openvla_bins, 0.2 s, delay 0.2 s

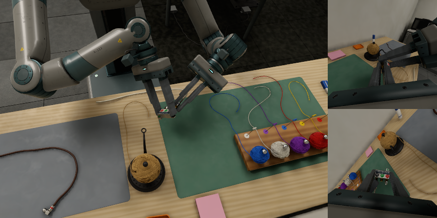R 5 7 692, 31 90 31, -71 0 71, 54. L 43 -9 690, -69 73 3, -73 -69 -3, 11. Base. Camera 1519, 4 -47 -88

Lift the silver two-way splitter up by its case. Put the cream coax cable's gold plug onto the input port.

128 128 128 128 128 128 88 127 127 128 128 128 128 0 128 128 128
